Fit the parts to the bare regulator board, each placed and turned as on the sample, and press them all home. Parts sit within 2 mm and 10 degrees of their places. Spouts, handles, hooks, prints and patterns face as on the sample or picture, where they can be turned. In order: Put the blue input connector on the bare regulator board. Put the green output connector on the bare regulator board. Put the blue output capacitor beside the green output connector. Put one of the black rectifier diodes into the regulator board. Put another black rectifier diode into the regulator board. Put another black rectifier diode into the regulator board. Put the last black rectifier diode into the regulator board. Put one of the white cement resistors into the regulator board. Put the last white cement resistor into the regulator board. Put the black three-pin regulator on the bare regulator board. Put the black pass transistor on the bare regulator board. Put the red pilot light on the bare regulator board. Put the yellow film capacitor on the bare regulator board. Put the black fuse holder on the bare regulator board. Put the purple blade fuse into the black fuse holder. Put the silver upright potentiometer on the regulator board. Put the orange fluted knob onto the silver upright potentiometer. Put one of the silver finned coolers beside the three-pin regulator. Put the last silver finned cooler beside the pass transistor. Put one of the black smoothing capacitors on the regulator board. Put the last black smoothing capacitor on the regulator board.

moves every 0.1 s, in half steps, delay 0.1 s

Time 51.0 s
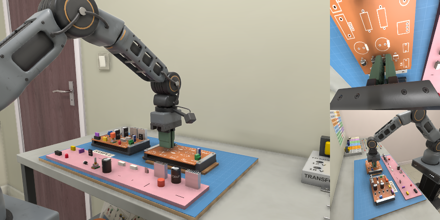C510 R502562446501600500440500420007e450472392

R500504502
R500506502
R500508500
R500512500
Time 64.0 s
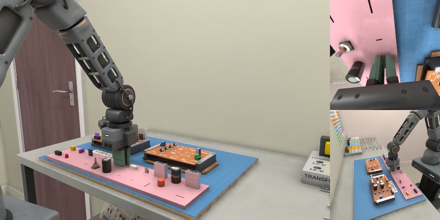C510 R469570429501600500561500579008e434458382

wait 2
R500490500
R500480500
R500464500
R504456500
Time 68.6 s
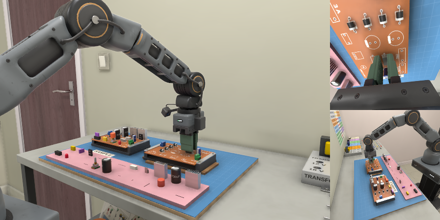C510 R518562437501600499560500580013e458477389

R424496471500500500511
R396502458
R378508452
R374520450
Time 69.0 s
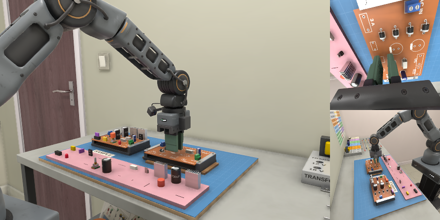C510 R504561432501600500560500580018e449467384

R386528455
R417528466
R448520479
R477510490
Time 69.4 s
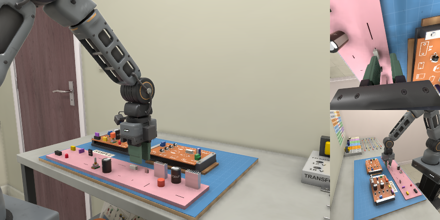C510 R481566423501600500560499580024e438458379

R492504497
hold
hold
R502508500500500500491
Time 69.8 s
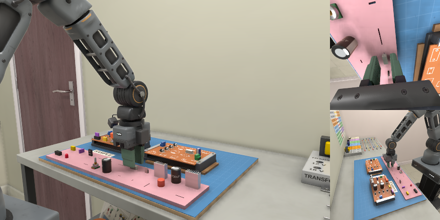C510 R478567422501600500560500580024e437457378

R502516500
R500516500
R500508500
R500504500
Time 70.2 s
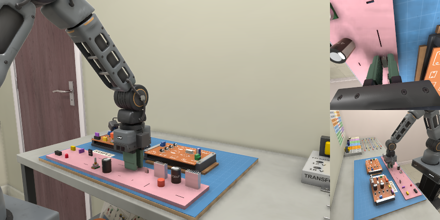C510 R478570422501600500560500580015e438458379

hold
R500500500500500500485
hold
hold
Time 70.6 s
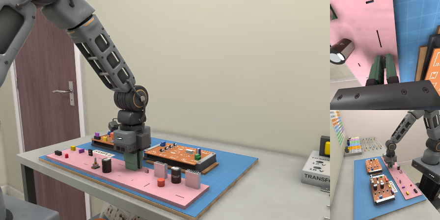C510 R478570422501600500560500580008e438458380

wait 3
R500490500
R500478500
R500464500
R504458500
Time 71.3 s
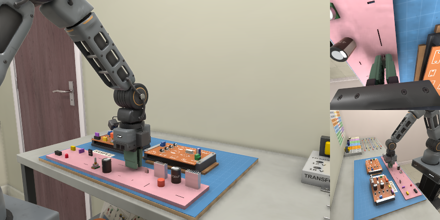C510 R478568422501600500560500580008e437458378

R518468506
R535482511
R563494518
R582498524
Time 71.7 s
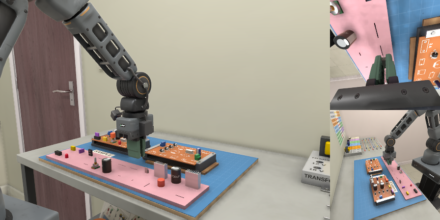C510 R482561423501600500560500580008e436457377

R596500527
R601502532
R598502529
R586502526
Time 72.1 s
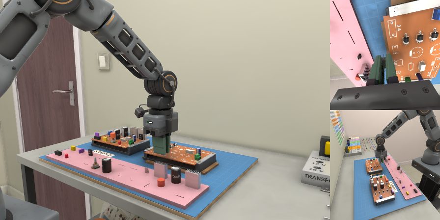C510 R501561428500600499560500580008e447464382

R563504518
R541508512
R518506506
R506502503
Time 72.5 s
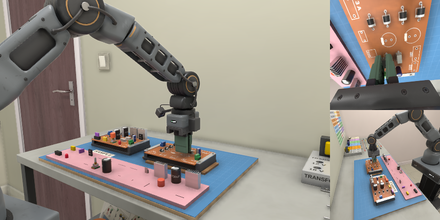C510 R515562432500600499560500580008e456472386

hold
hold
R500502500
R500504500
R500506500
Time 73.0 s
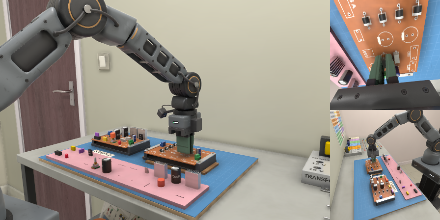C510 R515562432501600499560500580008e456473386

R498508500
R500512500
R500518500
R500522500
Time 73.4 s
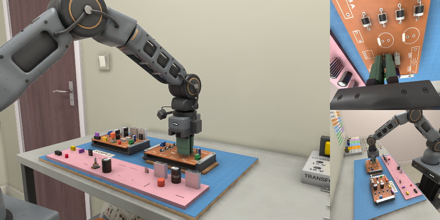C510 R515564432501600500560500580008e456473387

R498524500
R498520498
hold
hold
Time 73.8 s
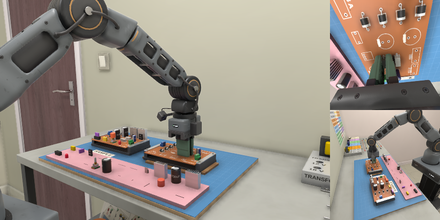C510 R515565432501600500560499580008e457474387

R500512500
R500502500500500502510
R500502500500500502505
R500500500500500500500
R500500500
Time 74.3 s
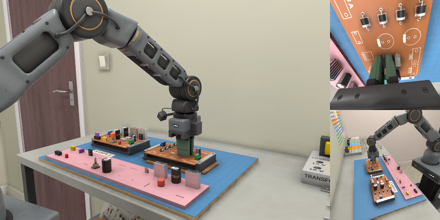C510 R515565432500600500560500580012e457474387

hold
hold
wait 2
R500490500
R500480500500502500500
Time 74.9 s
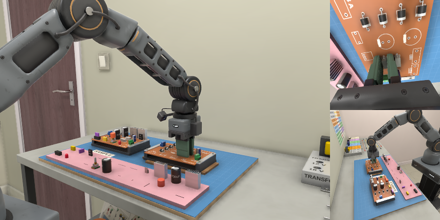C510 R515565432501600500560500580013e457474387

R492468495500512500500
R483466488500528500511
R466474477500552500500
R453488469500574500500
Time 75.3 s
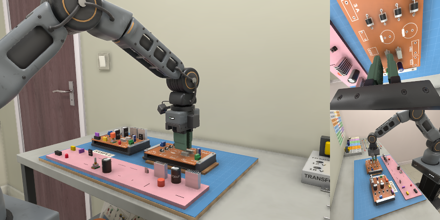C510 R513559431501600500571499570013e454470385

R445498465500588500500
R444500460500594500500
R442500460500596502500
R440500460500598502500
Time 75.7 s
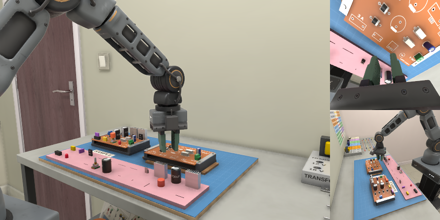C510 R502558423501600500599499515024e447462379

R441506462500594500500
R447514465500586500500
R460526472500566502500
R474534481500546502500
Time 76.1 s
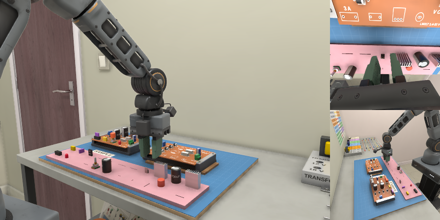C510 R490560416501600500588499453024e439457374

R487532491500524500500
R496522498
R500510500
hold
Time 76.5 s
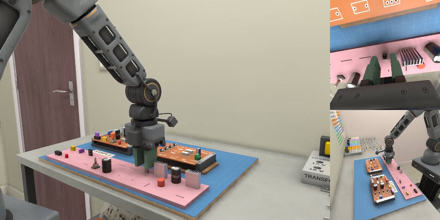C510 R487566414501600500580499440024e439457374

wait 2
R500506500500504500500
R500514500500510500492
R500518500500512500500
R500516500500512500500
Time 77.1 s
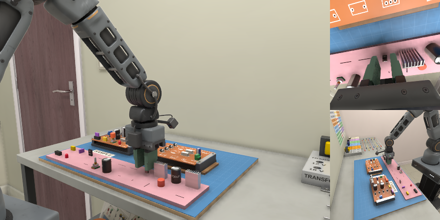C510 R487567414501600500578499437024e440458375

R500512500
R500508500
hold
R500502500
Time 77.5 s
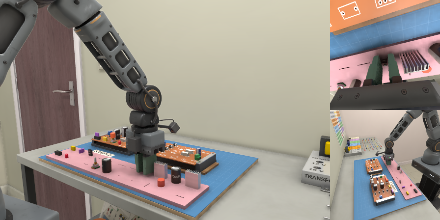C510 R487570414501600500575499433016e442459376

R500500500500500502484
R500500500
hold
hold
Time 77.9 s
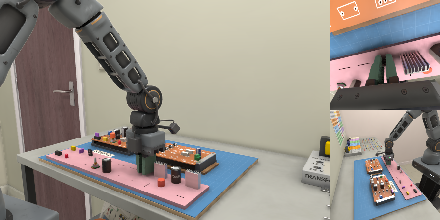C510 R487570414500600500575500433009e442459376

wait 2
R500496500500490498500
R500492500500482498500
R500490500500486500500
R500490500
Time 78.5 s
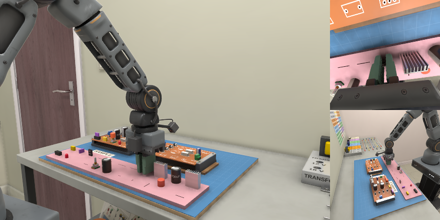C510 R487569414501600500579499438009e441458376

R502492500
hold
R500500500
hold
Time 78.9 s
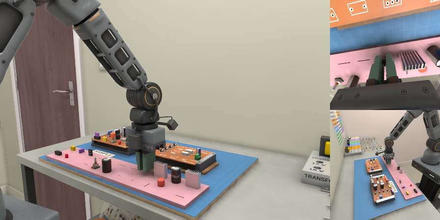C510 R487568414501600500580500440009e441458375

R500498500500502500500
R504490502500510500500
R509480507500522500500
R517466516500542500500
R524458520500560500500
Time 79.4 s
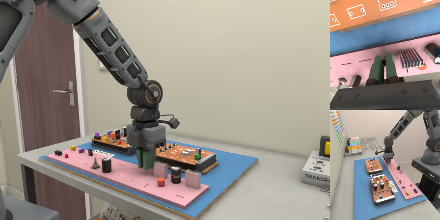C510 R488566415501600500575500434009e440458375

R530464525500574500500
R532480527500580500500
R533494529500586500500
R533498529500586500500
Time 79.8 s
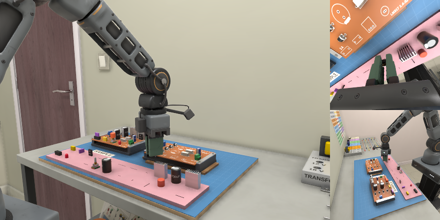C510 R494559419501600500535500406009e441458376

R534500527500584500500
R534500527500586500500
R534500527500584500500
R534500527500584498500
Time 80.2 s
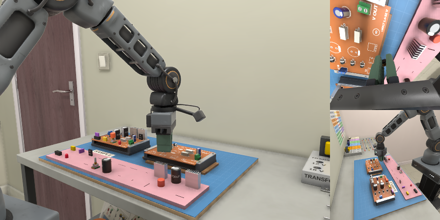C510 R501559425500600499474499404009e446462380

R534500527500586498500
R534502527500586500500
R534500527500584500500
R533500529500584500500
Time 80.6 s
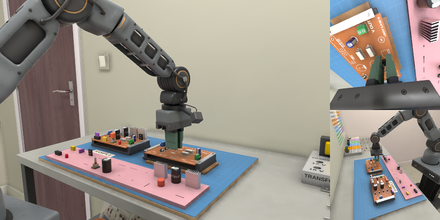C510 R508559431500600499423500436009e451467384

R531500529500584498500
R532500527500586498500
R534500527500586498500
R534502527500584500500
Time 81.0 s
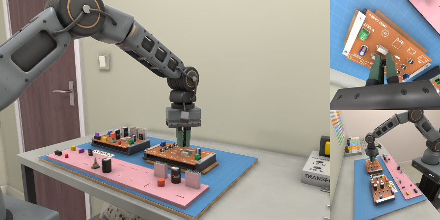C510 R515559437501600499400501492009e455473388

R532508527500580500500
R528514523502570498500
R521516516502554498500
R511516509500534500500
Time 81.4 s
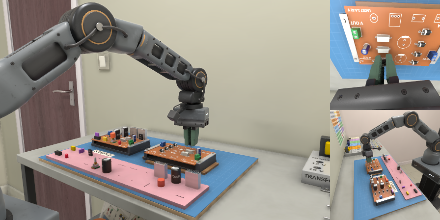C510 R522560442501600499412501547009e460481392

R505510507500516500500
hold
hold
hold
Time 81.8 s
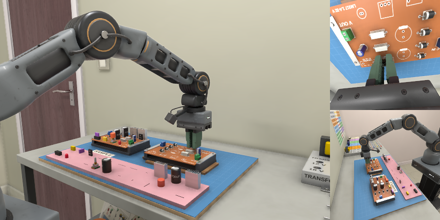C510 R523562443501600500420501560009e461484393

R500502498
R500504498
R500506498
R500506500
R500512498
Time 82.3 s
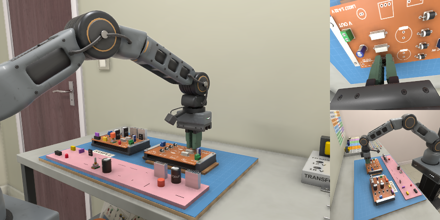C510 R523563443501600500420501560009e461483393

R500516498
R498522498
R498524498
hold
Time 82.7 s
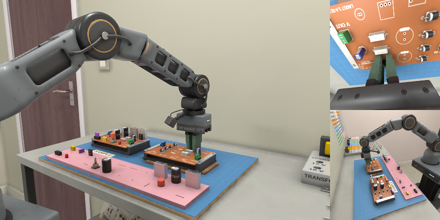C510 R523565443501600500420501560009e462484393

hold
R500512498
R500502500498500502510
R500500500498500502505
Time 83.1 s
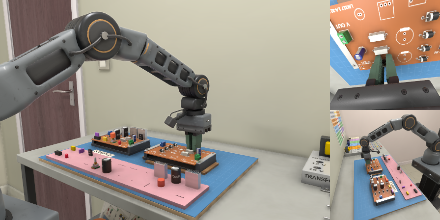C510 R523565443501600500420501560009e462484393

hold
hold
hold
hold
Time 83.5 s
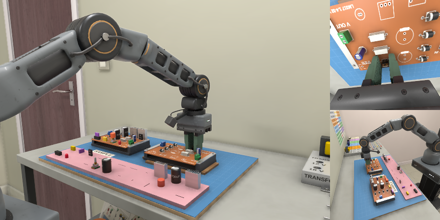C510 R523565443500600499420501560015e462484393

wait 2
R500490500
R498478500
R492460501500492500500
R482452502500478500500
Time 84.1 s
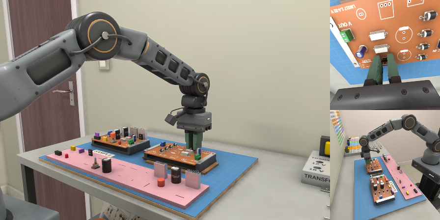C510 R523562443501600499420501560014e461484393

R462456502500458500500
R443470505500438500512
R429484505500424500500
R423494507500418500500
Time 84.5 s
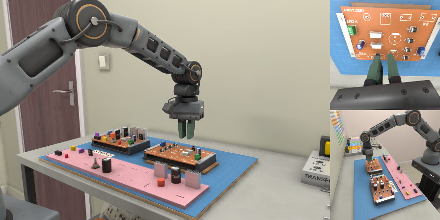C510 R516554444501600499406501535014e456476391

R421500506500416500500
R421500506500414502500
R421500504500412502500
R421500506500414500500
